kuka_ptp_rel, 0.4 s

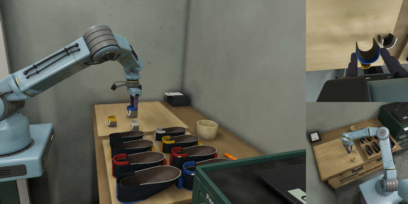R joints 20 58 70 97 -82 82 36, 562 178 111, 0 -1 -100, 10 -99 1, 51. Torso joints 467. Camera 357 -820 416, 29 92 -28, 96 -29 3

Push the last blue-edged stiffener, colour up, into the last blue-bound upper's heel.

PTP_REL {A1 8.74, A2 -4.34, A3 3.49, A4 3.74, A5 2.81, A6 1.30, A7 -5.47}
GRIP(46.0)
